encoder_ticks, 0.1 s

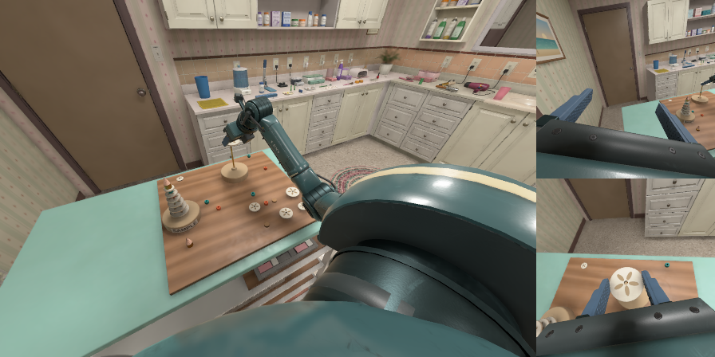R joints 39 31 -2 94 -148 86 2, 619 -370 1047, 72 3 -70, 4 -100 0, 54. L joints -3 58 69 136 -84 72 -14, 338 367 1315, 93 -35 -7, -35 -86 -38, 110. Torso joints 425. Base. Head -43 40. Camera 91 -58 1363, 56 -52 -64, -68 -73 0
2493,2397,2025,3120,363,3023,2074,54,2016,2706,2832,3596,1090,2870,1893,110,425,0,0,2048,1558,2503

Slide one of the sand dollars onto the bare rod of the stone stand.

2510,2396,2004,3084,362,2998,2073,51,2017,2708,2832,3595,1091,2870,1894,110,424,0,0,2048,1558,2503
